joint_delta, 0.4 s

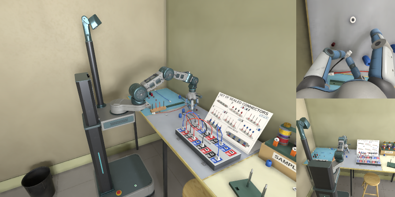R joints 36 -38 60 59 0 61 -144, 708 -83 38, 0 0 -100, -82 57 0, 8, tips 0 -14 156, 99 0 155, 0 14 157, -110 0 149. Torso joints 592. Base. Camera -172 -1147 731, 36 84 -40, 91 -41 -5

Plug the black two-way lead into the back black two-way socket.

R589427415659500428607492t500504498i502500499m500494497r502500501 B500500500
